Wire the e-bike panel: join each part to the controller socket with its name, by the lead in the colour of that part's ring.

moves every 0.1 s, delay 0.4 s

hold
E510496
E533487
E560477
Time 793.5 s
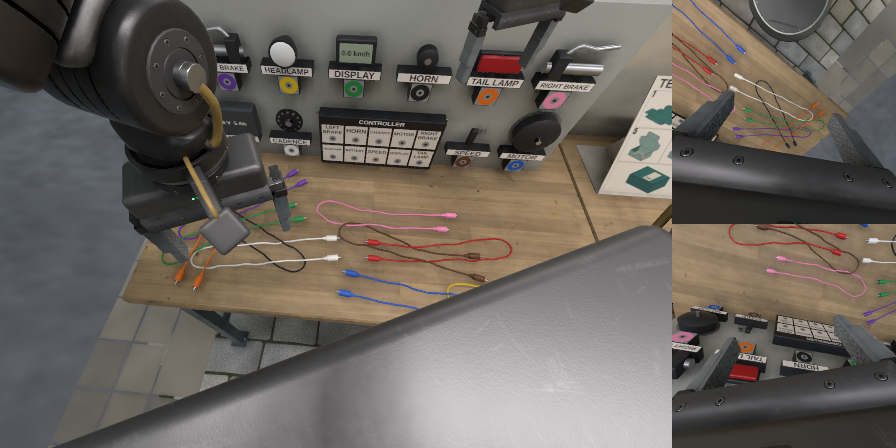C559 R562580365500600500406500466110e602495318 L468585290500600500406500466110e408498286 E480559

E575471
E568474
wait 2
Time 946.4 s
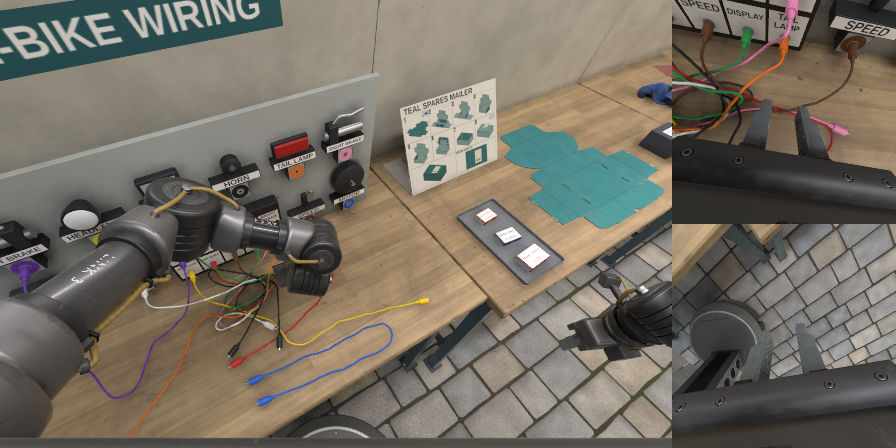C551 R620668297499600510599500510028e655562254 L468680353472575560591501541028e439593321 E500552

L500500500
hold
hold
L500499500
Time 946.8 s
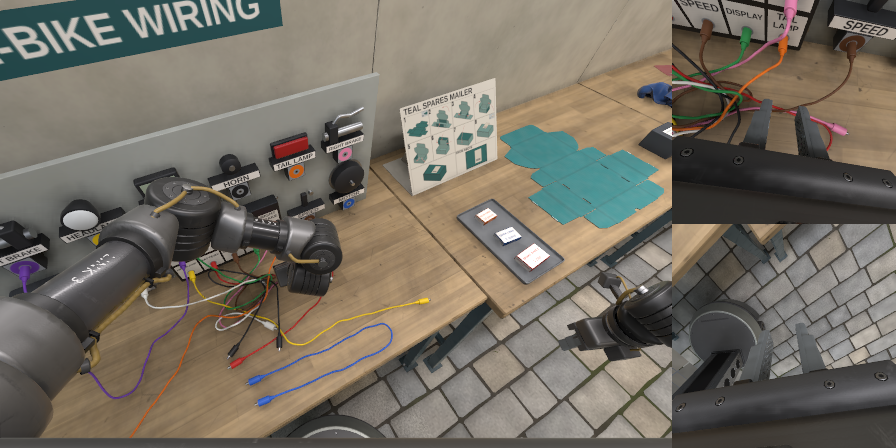C551 R620668297499600510599500510028e655562254 L469679353472575560591501541028e439593321 E500552

L500497498499500499500e503491503
L501493492496498497500e501485506
L502491484492494494500e499480508
L501491473487483488500e497475509
L498491463484472484500e496466511
L494493458485465481500e491462511
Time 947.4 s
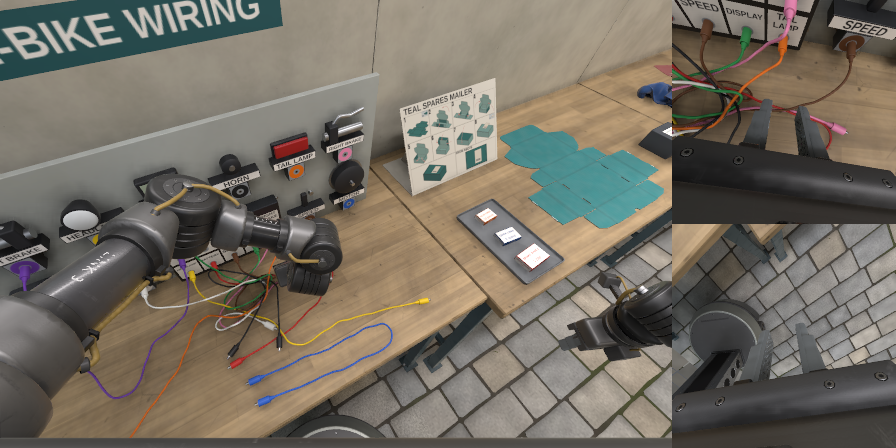C551 R620668297499600510599500510028e655562254 L469679353472576559591501542028e439592321 E500552

L490495457488462481500e486465509
L486497458492459484500e483471507
L483499461495459488500e479487503
L479501465498458493500e483494501
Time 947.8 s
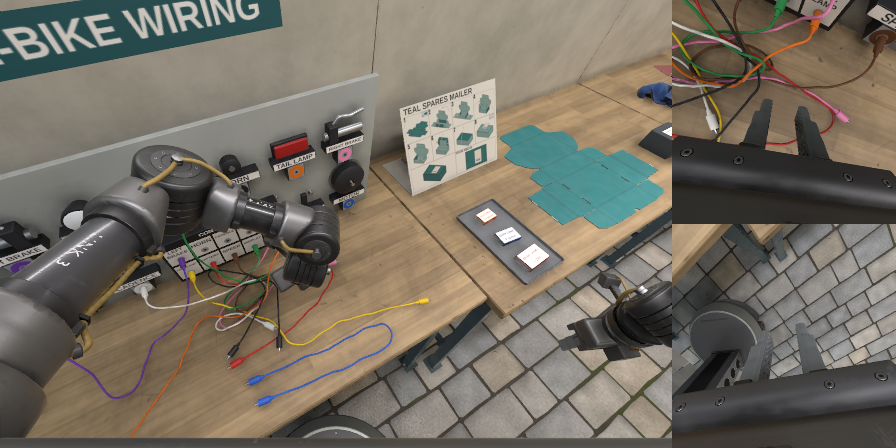C551 R620668297499600510599500510028e655562254 L469675341474589538576495564028e438582325 E500552

L476503469499457497500e486499500
L473506473498457503500e492504499
L471509476496457508500e498505499
L469512480493457512500e498509498
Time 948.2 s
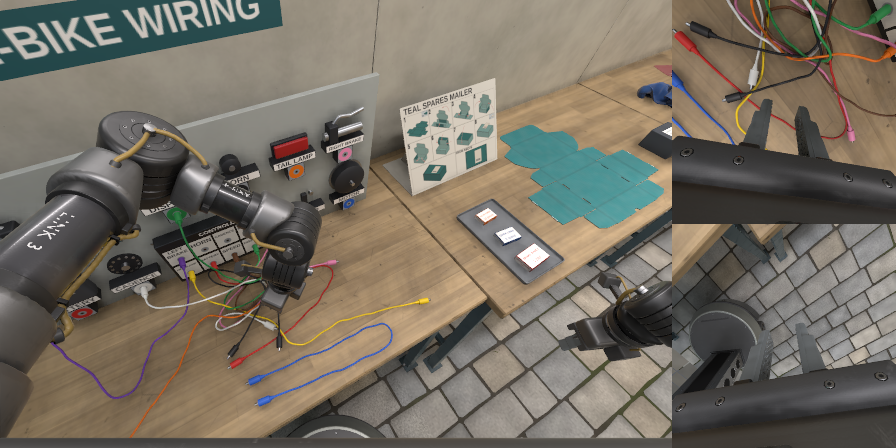C551 R620668297499600510599500510028e655562254 L463674325479596516529490595028e432571327 E500552

L470514485491458513500e494514497
L471517488488460512500e490522495
L473520491486463511500
L478522494487468508500
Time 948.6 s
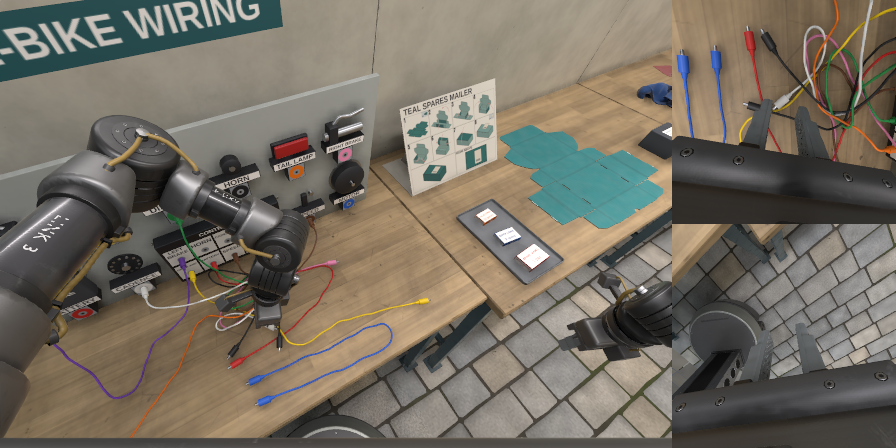C551 R620668297499600510599500510028e655562254 L452677315469595498470493595028e429573327 E500552

L485522496490473505500
L491518498494482503500
L495514498497490501500
L498507498
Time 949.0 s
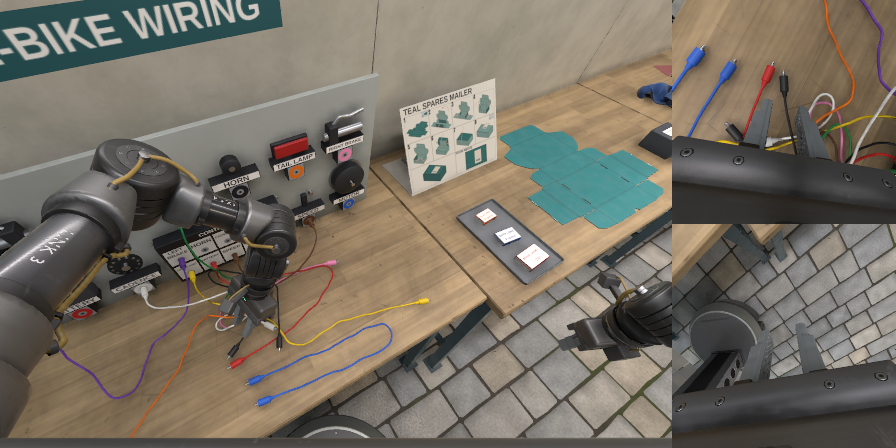C551 R620668297499600510599500510028e655562254 L441685310464586463425498567028e426580325 E500552

hold
L500500500
hold
hold
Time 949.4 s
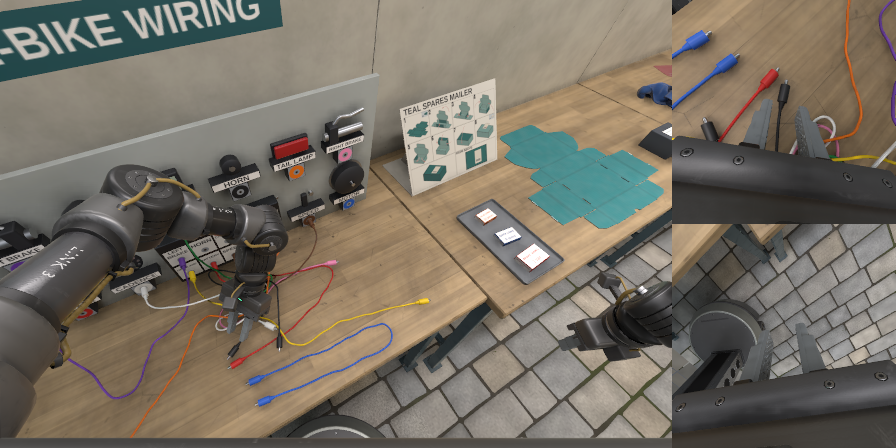C551 R620668297499600510599500510028e655562254 L438691309472581448412500548028e424589322 E500552

L497510495500501500500
L494519490500502500500
L493523487500502500500
L493519489500502500500
L495514492
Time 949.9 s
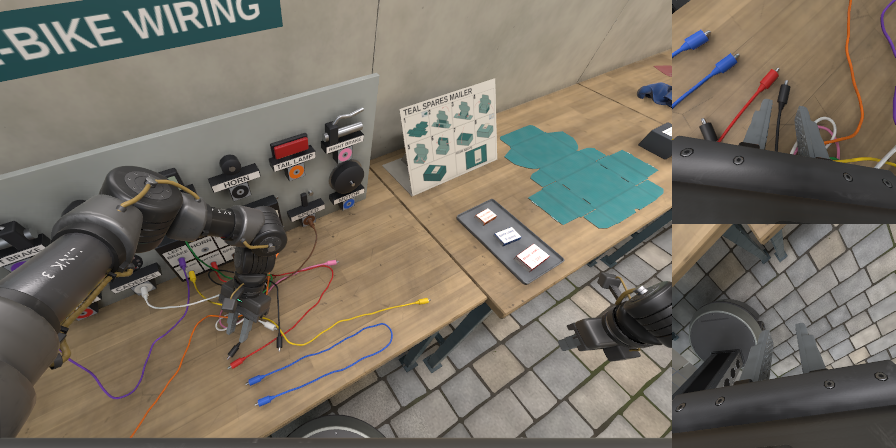C551 R620668297499600510599500510028e655562254 L438692309472581449412500548028e424590322 E500552

L497508495
L499504498
hold
hold
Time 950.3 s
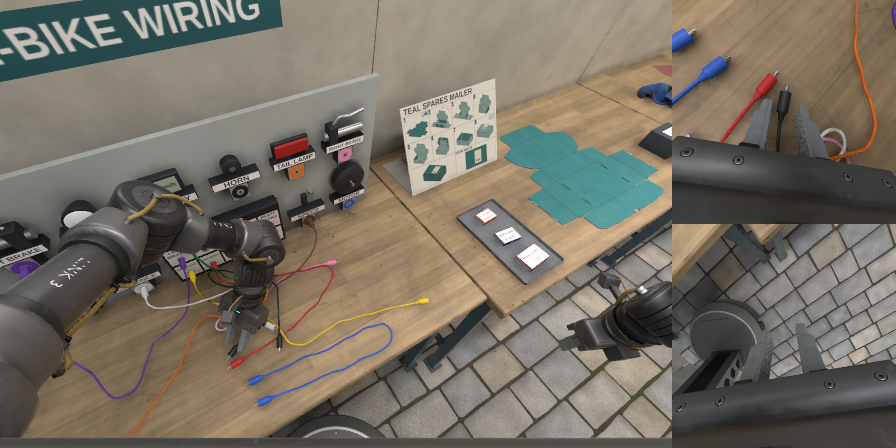C551 R620668297499600510599500510028e655562254 L435699305470581449414500550028e424595319 E500552

hold
L499500500500500500472
hold
hold
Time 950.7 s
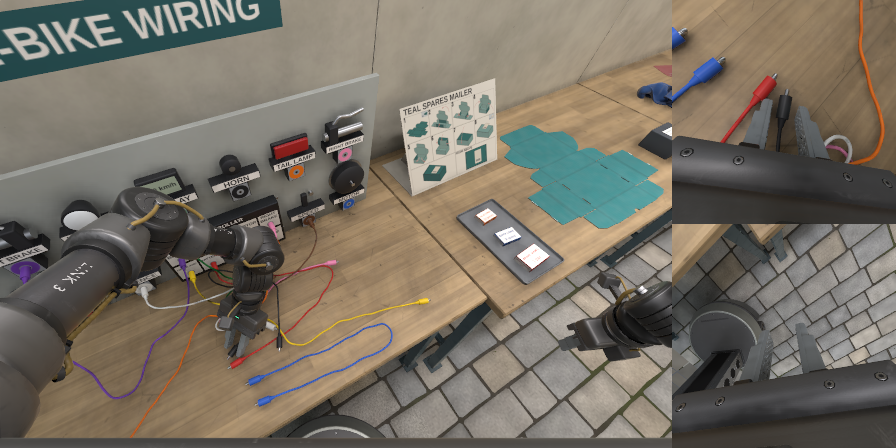C551 R620668297499600510599500510028e655562254 L434702303470581449414500551028e424597319 E500552

hold
hold
hold
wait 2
L500494499501501500500
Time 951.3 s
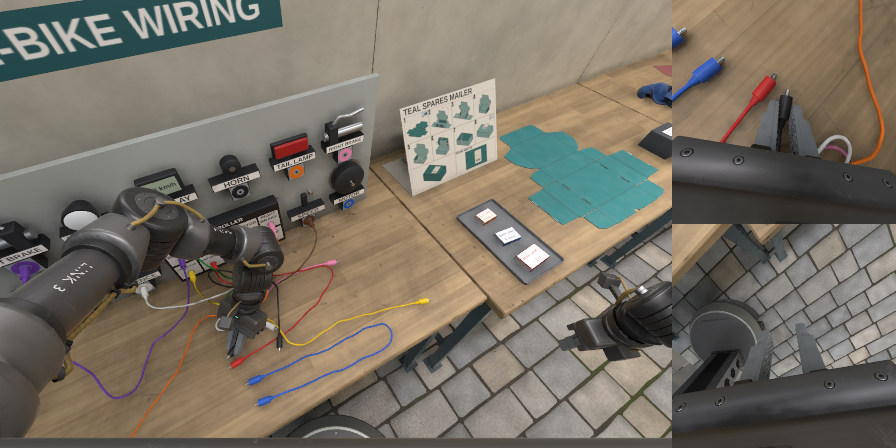C551 R620668297499600510599500510028e655562254 L434702304470581449414500551014e424597319 E500552

L500488498501503500500
L500482494502508500500e494483507
L501478489504514500500
L501476485506520499500
L500475484508524498500
L498474487509529497500
L496473492509533496500
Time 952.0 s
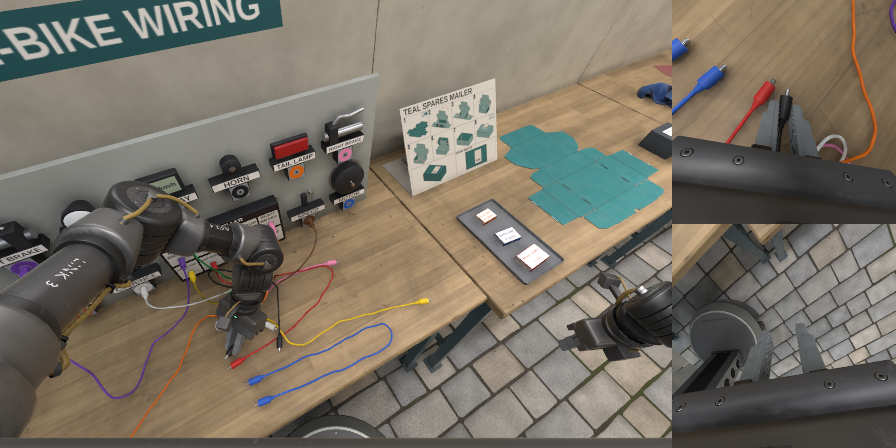C551 R620668297499600510599500510028e655562254 L434699303469582451415499553014e422594320 E500552

L494472501507537494500e515470510
L490471511505540494500e512463511
L486472522500541496500e501464508
L483477529497539499500e487469505
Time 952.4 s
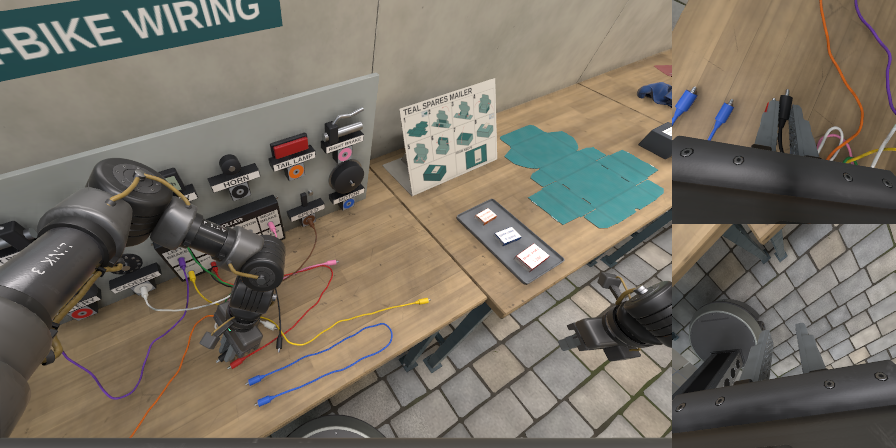C551 R620668297499600510599500510028e655562254 L434689297459586470434495575014e421586323 E500552

L481481535494537502500e482472502
L480485538493535505500e477479500
L480490542493533508500
L481494545494533511500
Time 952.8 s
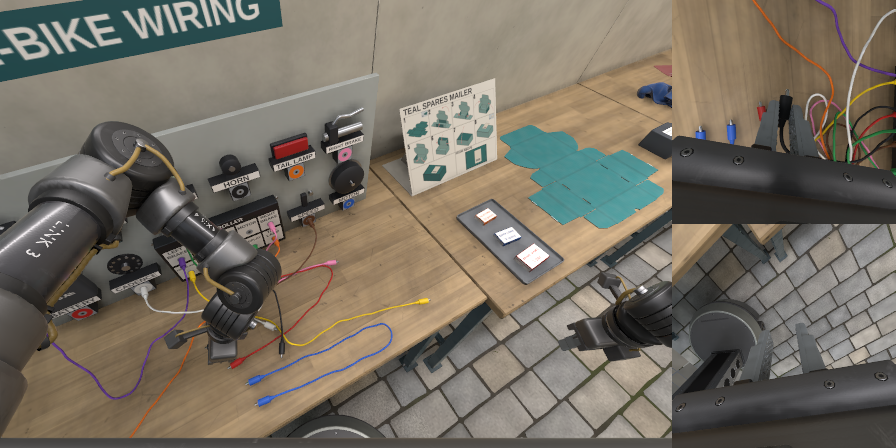C551 R620668297499600510599500510028e655562254 L430676301459591504487490599014e424573327 E500552

L482498548495533514500
L483502550496533516500
L486507552498531516500
L489511551500530514500e495519497
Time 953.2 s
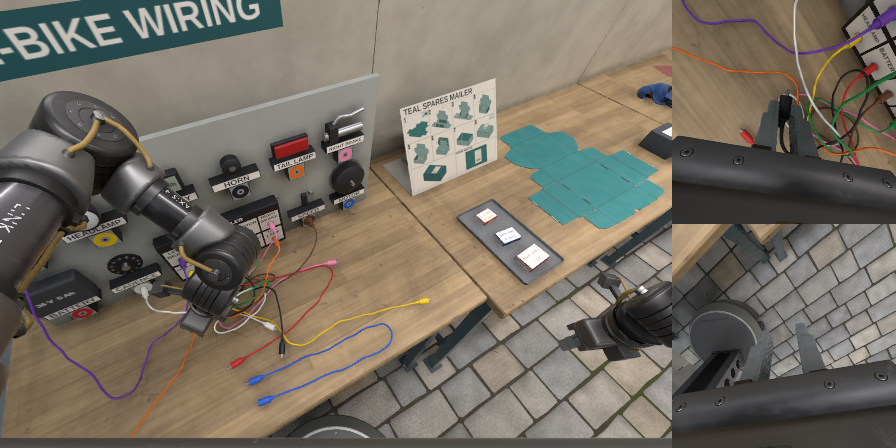C551 R620668297499600510599500510028e655562254 L423670316459590516536500593014e416564327 E500552

L493513545501524510500e482524494
L495512536501518506500e477522492
L497508526501511503500e482516493
L499505517501505501500e488511495
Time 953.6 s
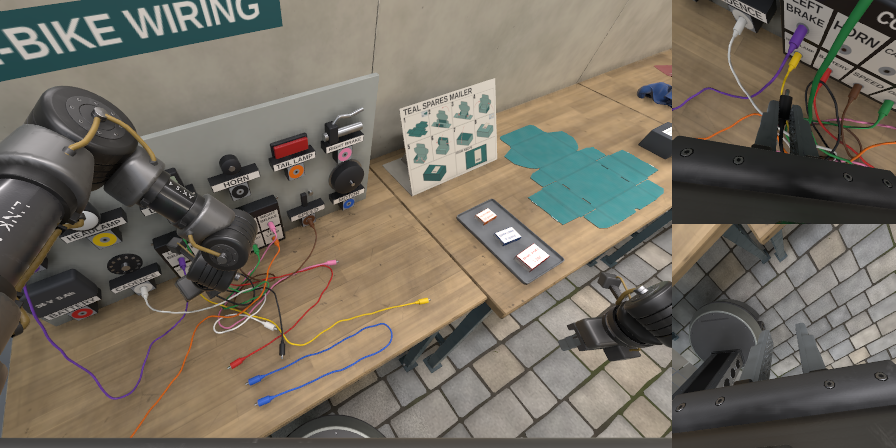C551 R620668297499600510599500510028e655562254 L417670333452583528568515572014e418564327 E500552

L501502508
L501501503
hold
hold
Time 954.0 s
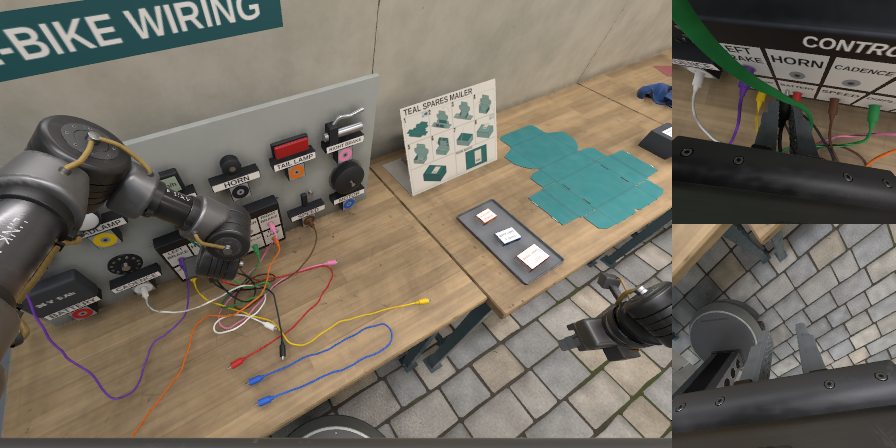C551 R620668297499600510599500510028e656562254 L414675351453576544584525547014e411572325 E500552

hold
hold
L497500503
L495500506e493503497
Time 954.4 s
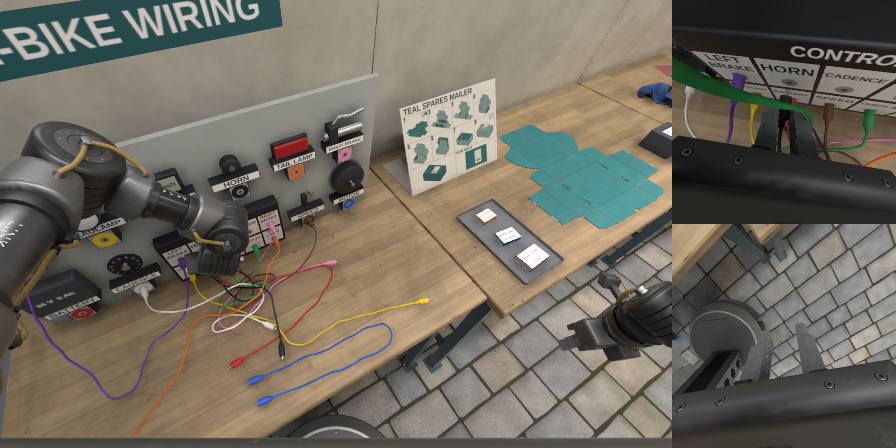C551 R620668297499600510599500510028e655562254 L414675353453576545585525547014e409573324 E500552

L494499508e489504496
L495500507e491505496
L497500505e493501498
hold
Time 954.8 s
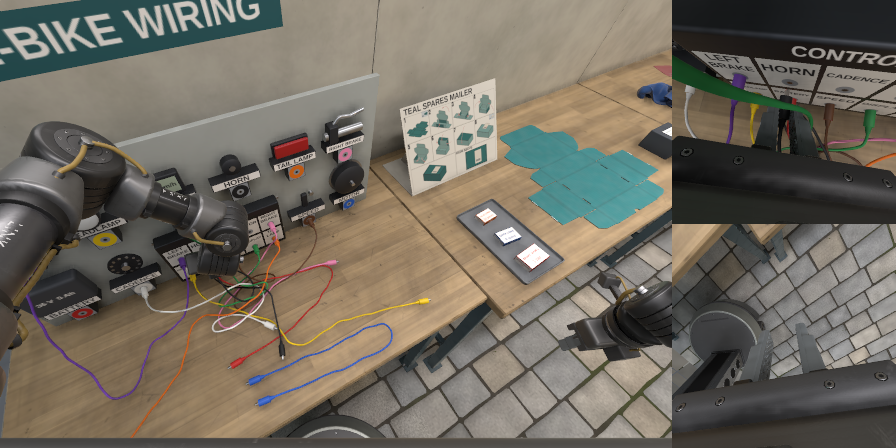C551 R620668297499600510599500510028e655562254 L413676354453576545585525547014e409573324 E500552

hold
hold
hold
L496500504
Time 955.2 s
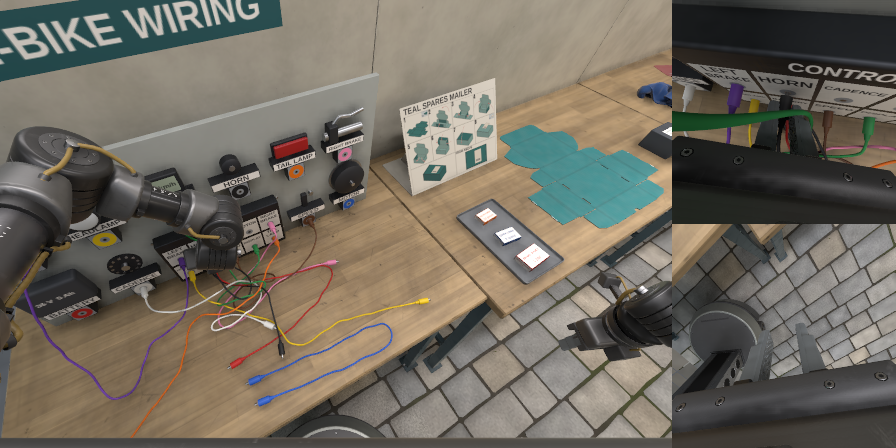C551 R620668297499600510599500510028e655562254 L412676356454577545585524546014e405574323 E500552

L495500505e495503498
L495500505e495503498
Le498502499
hold
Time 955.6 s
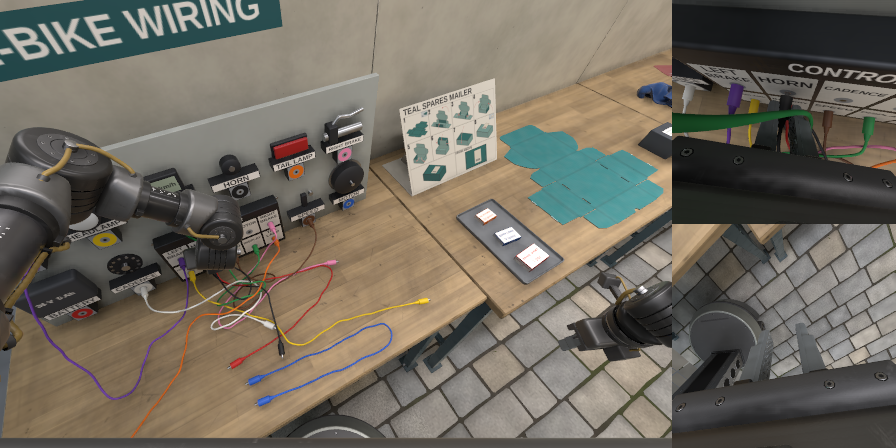C551 R620668297499600510599500510028e655562254 L412676356454577545585524546014e405574323 E500552

hold
hold
L495500505
L494500507
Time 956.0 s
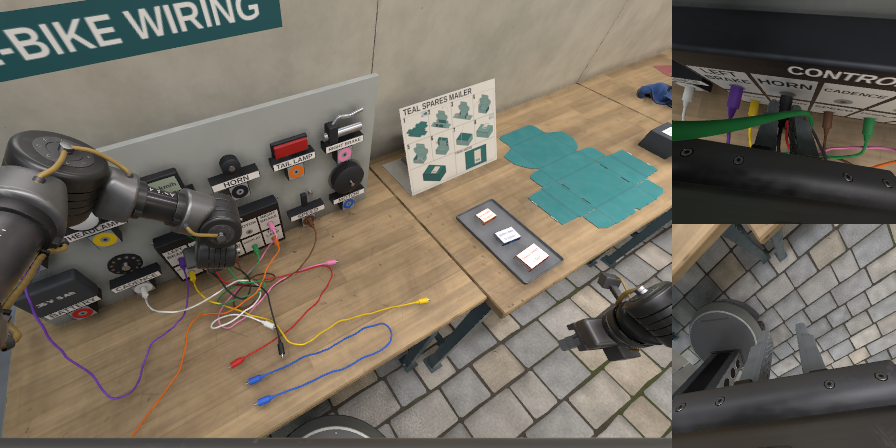C551 R620668297499600510599500510028e655562255 L412676357454577544585524546014e403575322 E500552

L493500509
L493500509e496503498
L492500511e493504497
L491500513e493506496
L489500515e494503497
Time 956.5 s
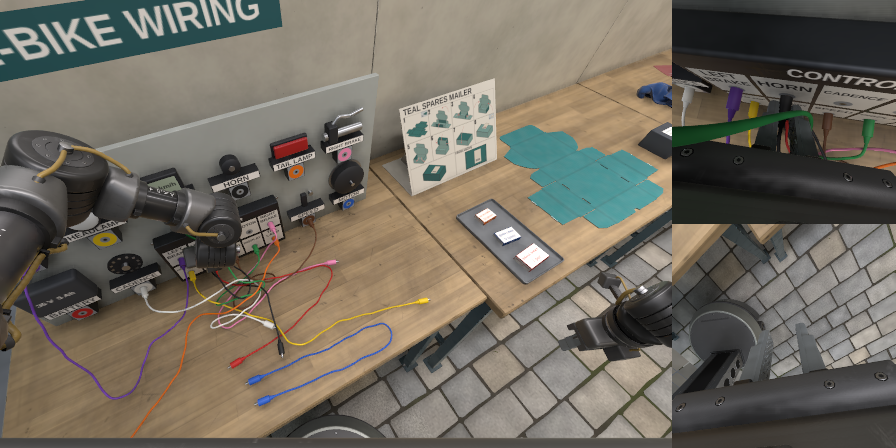C551 R620668297499600510599500510028e655562255 L411676358454577544585524546014e403575322 E500552

L488500516e496501498
L499503502500500500500e502499501
hold
hold
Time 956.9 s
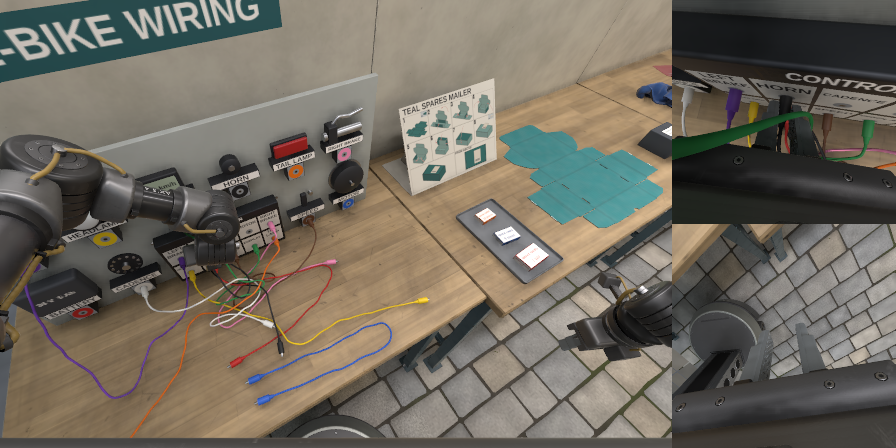C551 R620668297499599510599500510028e654562255 L411676359454578543585524546014e401576322 E500552

hold
hold
hold
L500502500501500500500
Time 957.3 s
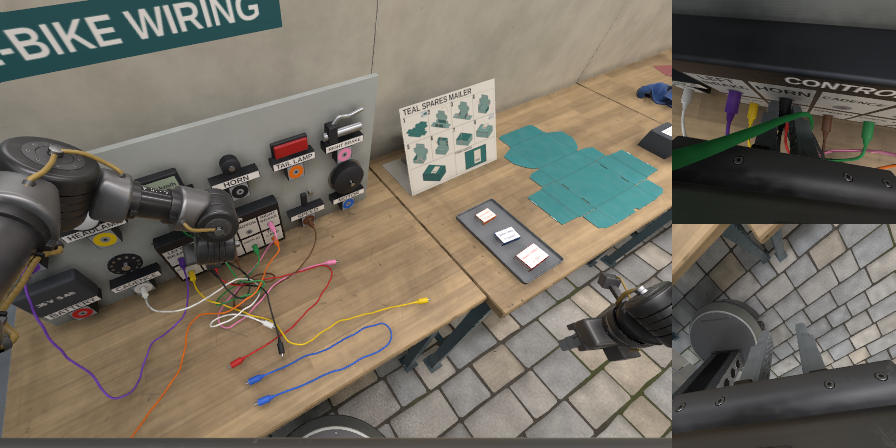C551 R620668297499600510599500510028e655562254 L411676358454578543585524546014e402576321 E500552

L500502500502501501500
hold
hold
L501501500500500500500
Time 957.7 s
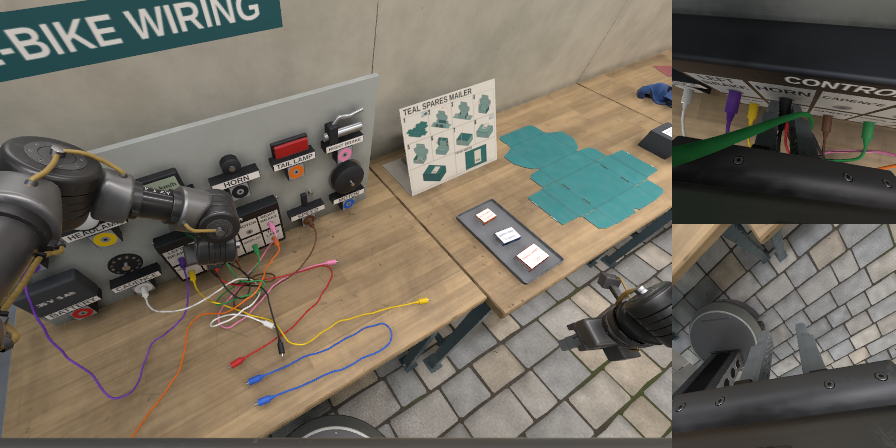C551 R620668297499600510599500510028e655562255 L411676359454578543585524546014e401576322 E500552

hold
hold
L500502500500500500514
L499502501
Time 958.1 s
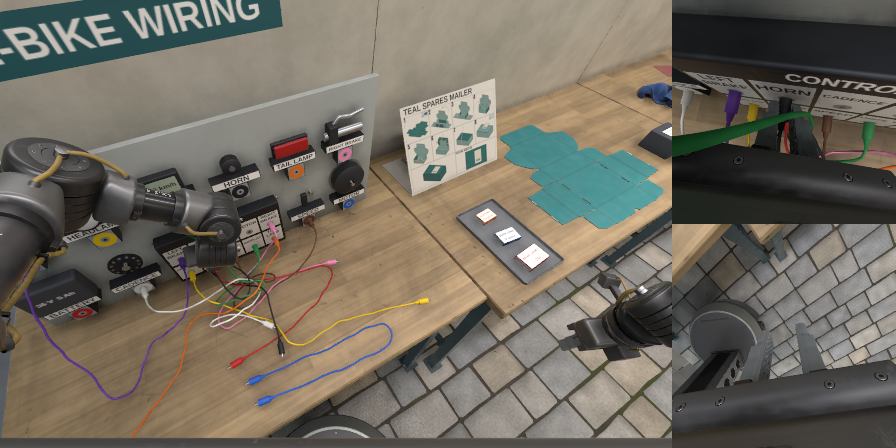C551 R620668297499600510599500510028e655562254 L411676358454576545585525546014e402577321 E500552

hold
hold
L502497498
L506492494
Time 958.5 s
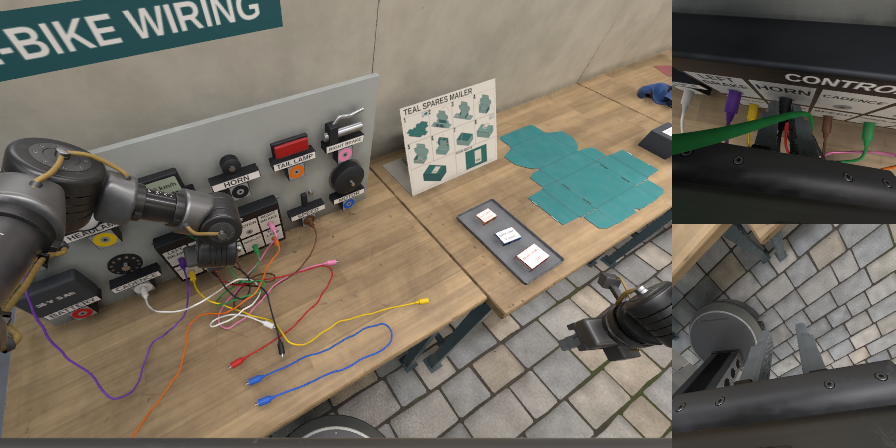C551 R620668297499600510599500510028e655562254 L411676358453576545585525546014e403577321 E500552

L511488488
L513486482500499500500e511491506
L507486474500495499500e514483509
L499486469499490497500e514479508
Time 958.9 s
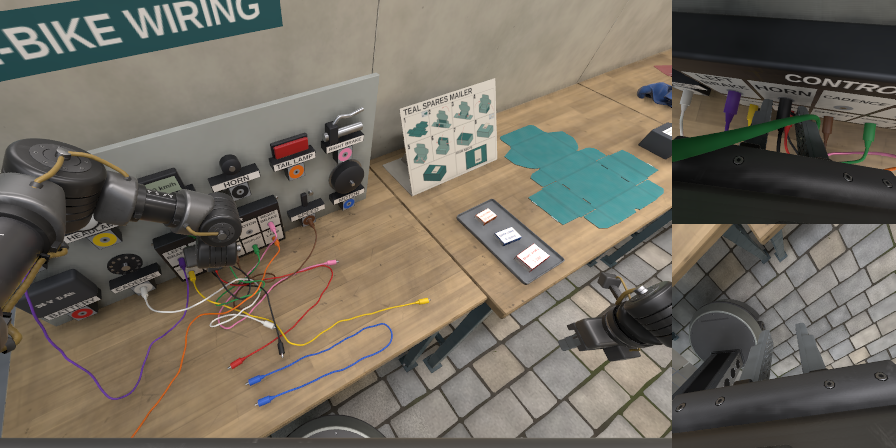C551 R620668297499600510599500510028e655562254 L411676358453576545585525546027e403577321 E500552

L497488465499486495500e514478507
L500489464499483493500e516475507
L504490464499480492500e518474507
L507491464500478490500e514476505
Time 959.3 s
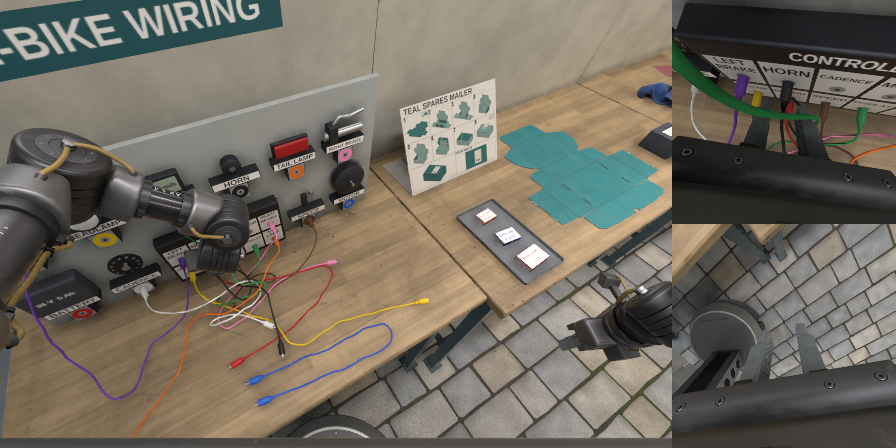C551 R620668297499600510599500510028e655562254 L415671353454577545585524547028e406573323 E500552

L510494464501478489500e506485502
L511497464501478489500
L510499468501480491500
L508501474502483493500
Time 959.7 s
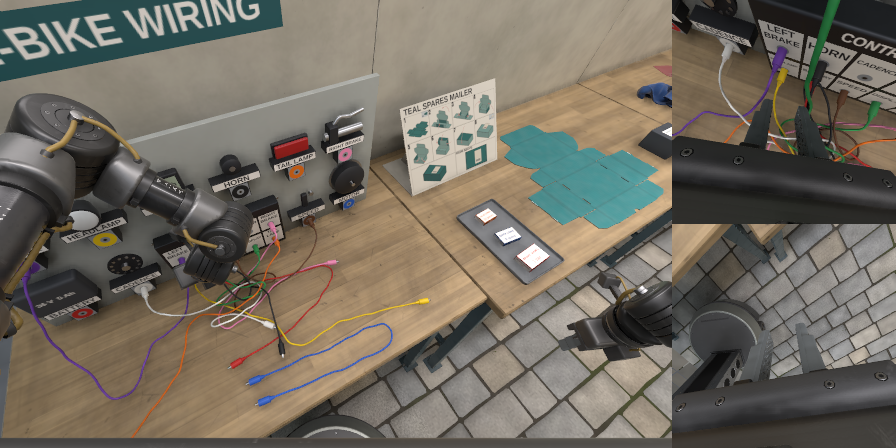C551 R620668297499600510599500510028e655562254 L416666337452581533574517565028e412564326 E500552

L507501482502487495500
L505501489501492496500
L503500495500496498500
hold
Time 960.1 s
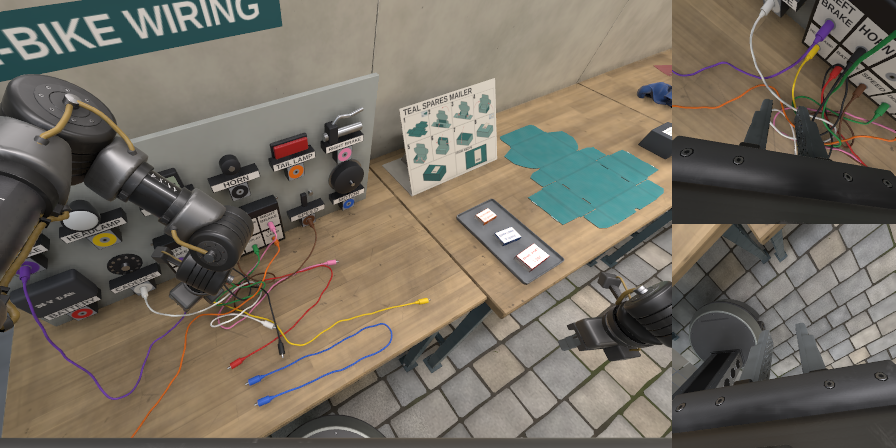C551 R620668297499600510599500510028e655562254 L420664323456587521553506585028e413560326 E500552

hold
hold
hold
hold
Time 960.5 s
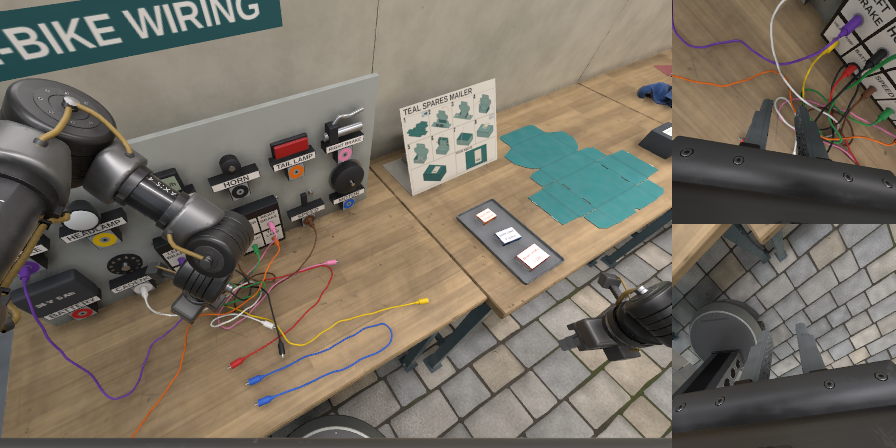C551 R620668297499600510599500510028e655562254 L422664318459589518542502591028e412561326 E500552

L499500500
hold
hold
hold
L503502497499497500500
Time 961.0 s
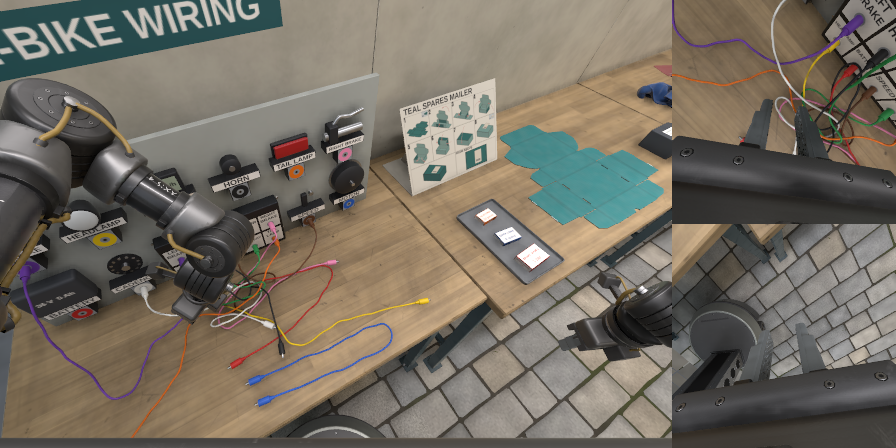C551 R620668297499600510599500510028e655562254 L422664318459589517542502591028e412561326 E500552

L509506493498492499500
L522514484497484499500
L535522475496477499500e538519504
L546527467497472500500e553524503
L550528464499471503500e557530499
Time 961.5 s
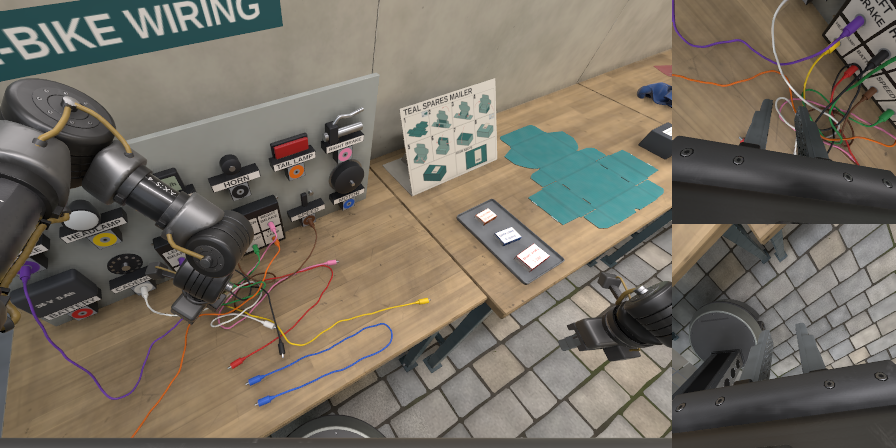C551 R620668297499600510599500510028e655562254 L422665318459590516541502591028e413561326 E500552

L550528462501471507500e562535493
L547528463502472510500e567535487
L538528468502475512500e557534483
L527527474501479511500
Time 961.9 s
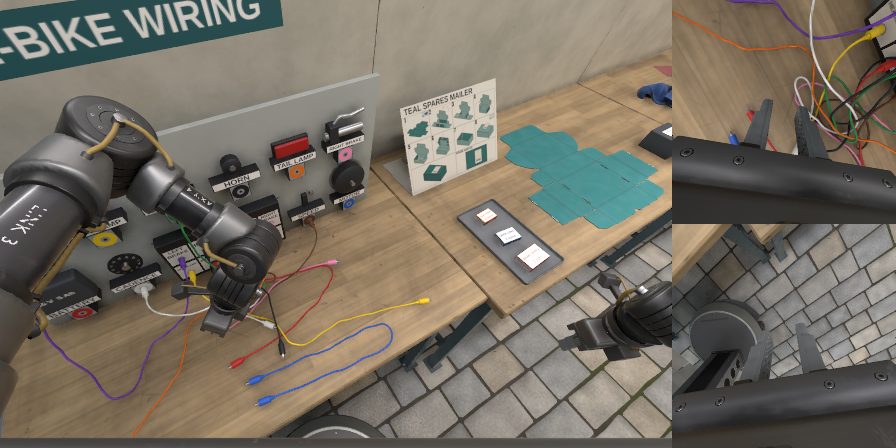C551 R620668297499600510599500510028e656562254 L432671310457590503518506598028e426568328 E500552

L514523482501485507500
L504517491501492503500
L498509497
L498504499
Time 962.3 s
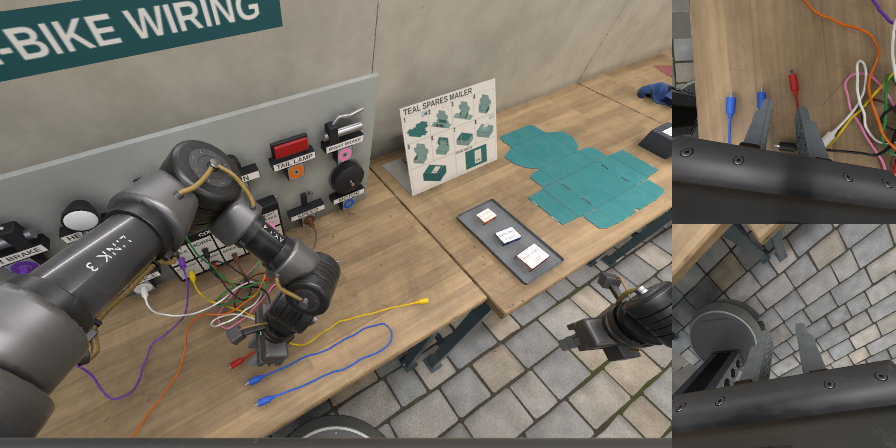C551 R620668297499600510599500510028e655562254 L453684294449584484474503596028e450582323 E500552

hold
hold
hold
L494509498
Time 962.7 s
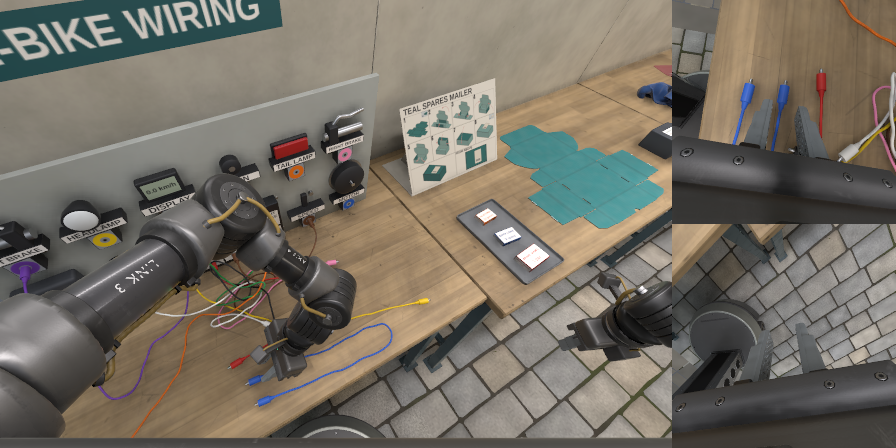C551 R620668297499600510599500510028e655562254 L456691289446581477460500592028e456591319 E500552

L487519494
L485523493
L487520494
L491514496
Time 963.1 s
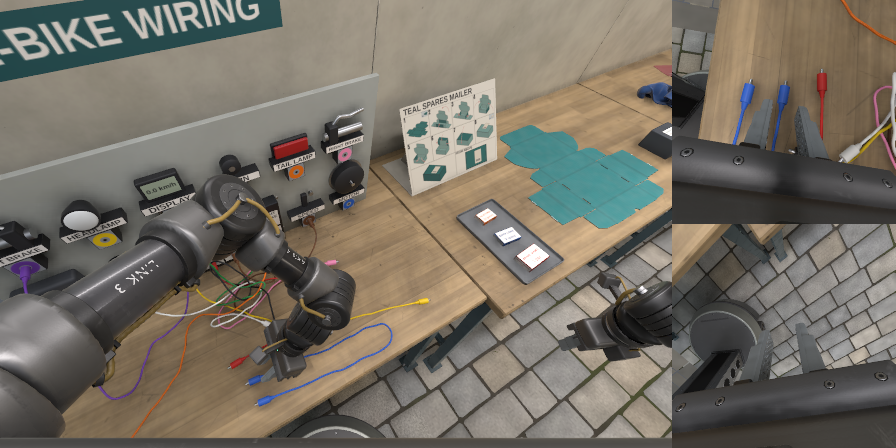C551 R620668297499600510599500510028e655562254 L456692289446581477460500592028e455591319 E500552

L495508497
L498503499
L499501500
hold
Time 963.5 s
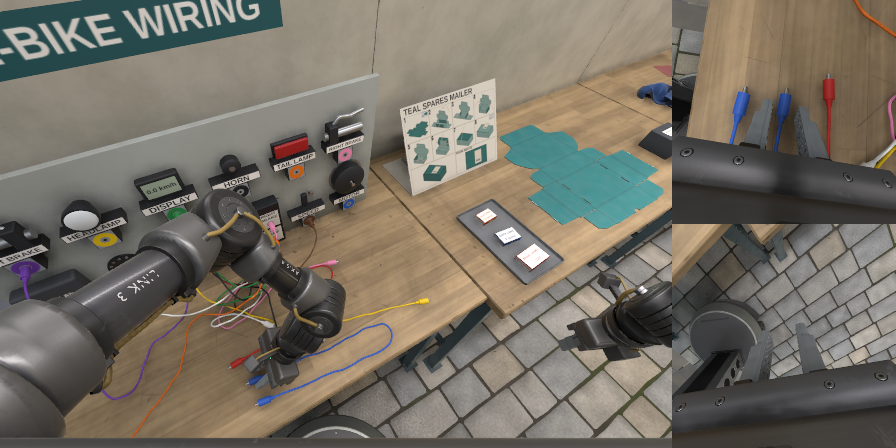C551 R620668297499600510599500510028e655562254 L452699287446581477460500592028e453597317 E500552

L500500500500500500472
hold
L500500500
hold
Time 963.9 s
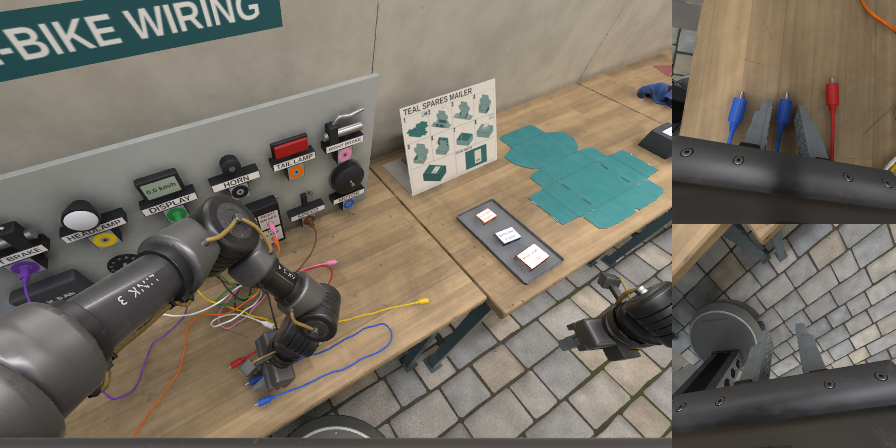C551 R620668297499600510599500510028e655562254 L450702286446581477460500592028e452599316 E500552

hold
hold
L500494501500501500500
L502487503500503499500
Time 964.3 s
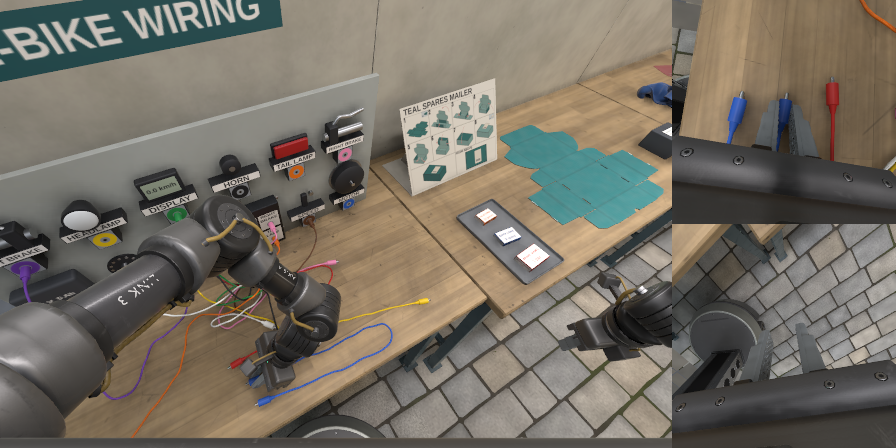C551 R620668297499600510599500510028e655562254 L450702286446581477460500592013e452599316 E500552

L508476513502510495500e503474512
L515469525503519491500
L520468538503526487500
L521472546502530485500
L517475552500532486500e480464514
L512478553499532489500e477470511
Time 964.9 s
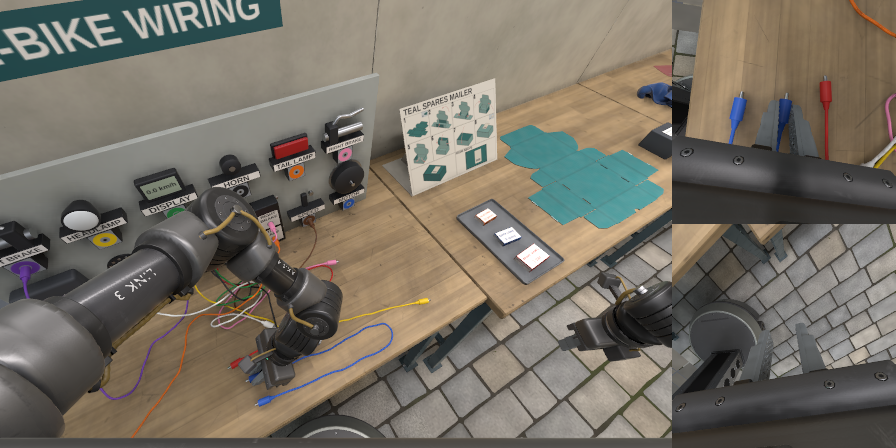C551 R620668297499600510599500510028e655562254 L451697288447583481466500594013e452594318 E500552

L503481553499531494500e478472509
L498482555500531498500e478477507
L492482556501530503500e482481505
L487483557503529506500e484487503
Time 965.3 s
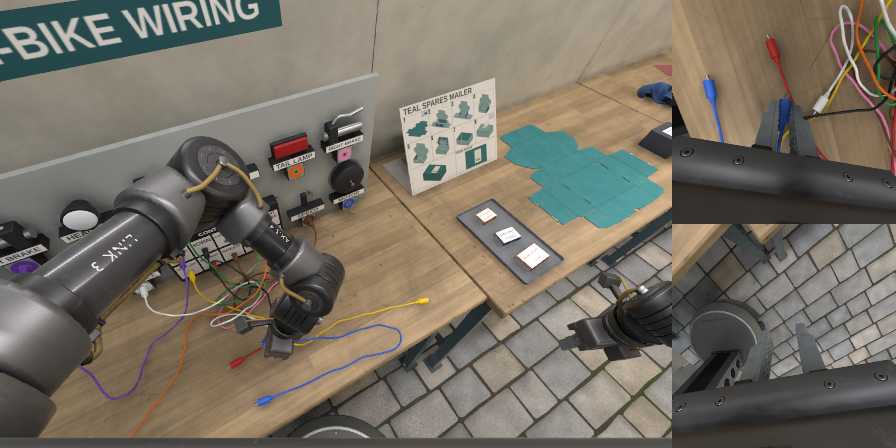C551 R620668297499600510599500510028e655562254 L459684306461592502505500600013e450577325 E500552

L481485558506529509500e485492502
L477489557507528510500e482498501
L472493556509525510500e473506500
L471498554509523508500e461513498
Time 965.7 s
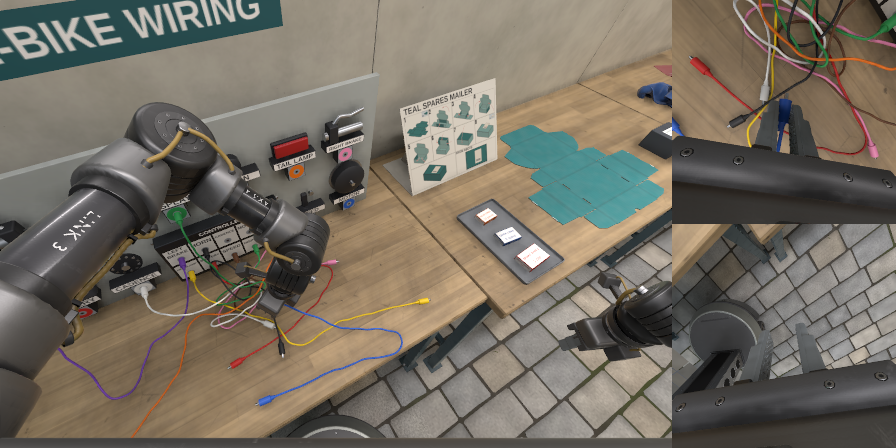C551 R620668297499600510599500510028e655562254 L459677328468593516546500589013e442568327 E500552

L474504546507518505500e459517496
L478507538505514503500e462518494
L485509526503508502500e473515495
L490508516502504501500e483511496
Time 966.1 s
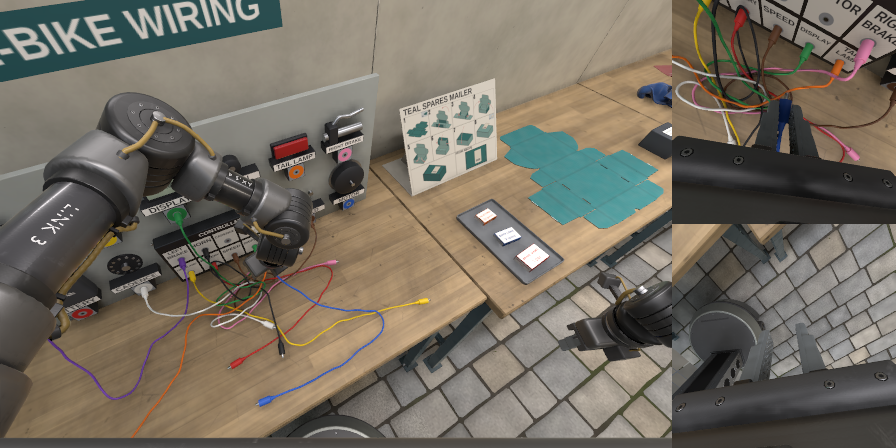C551 R620668297499600510599500510028e655562254 L450672351467587537576502565013e434566328 E500552

Le491508497
L499501502
hold
hold
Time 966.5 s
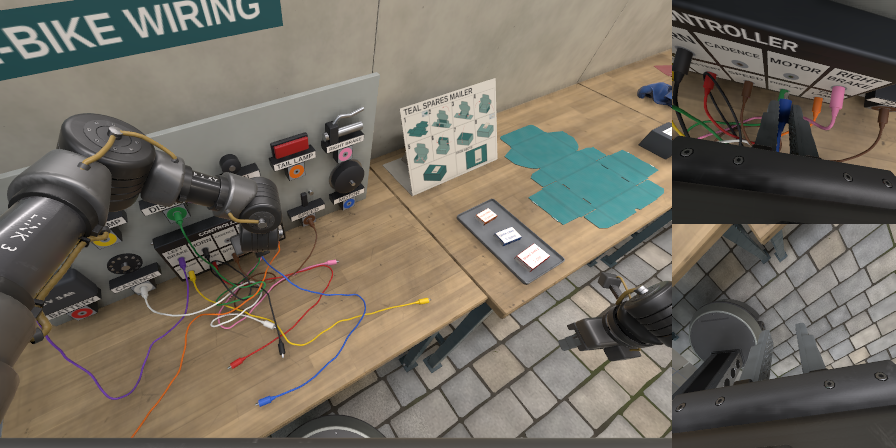C551 R620668297499600510599500510028e656562254 L442674367470582549587502549013e420572326 E500552

hold
L500501499
hold
L500501498
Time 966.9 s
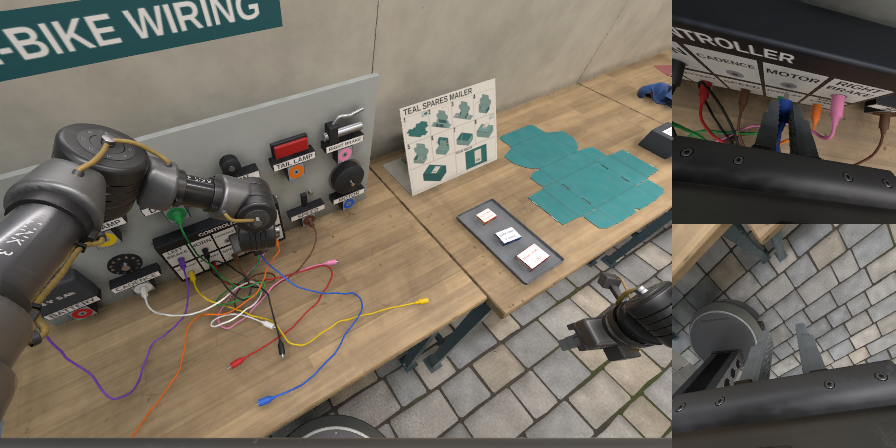C551 R620668297499600510599500510028e655562254 L441675369471581550588502548013e417575325 E500552

L500500499
hold
hold
L500500502
L499501504
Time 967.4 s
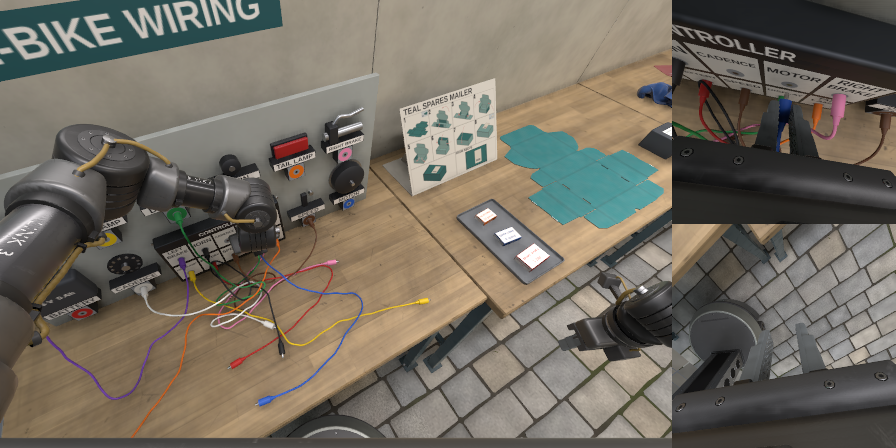C551 R620668297499600510599500510028e655562254 L441675369471581550588502548013e417575325 E500552

L497501506e494505498
L496500507e491506497
hold
hold
hold
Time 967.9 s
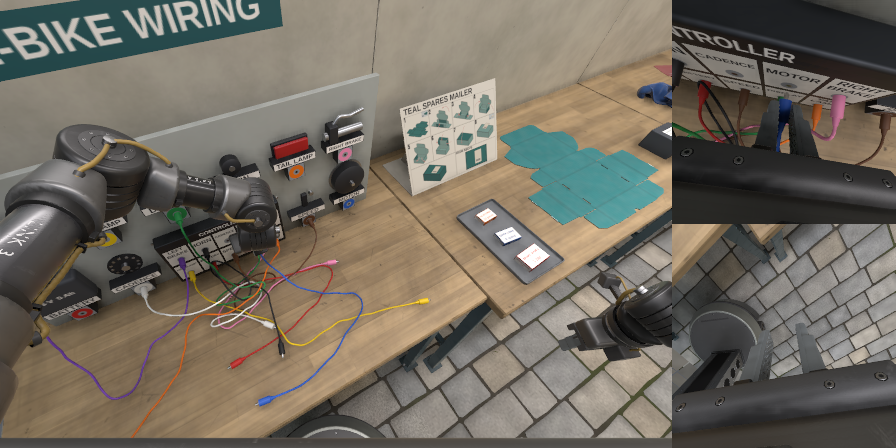C551 R620668297499600510599500510028e655562254 L440676370471581550588502548013e418575325 E500552

hold
hold
hold
L500500501
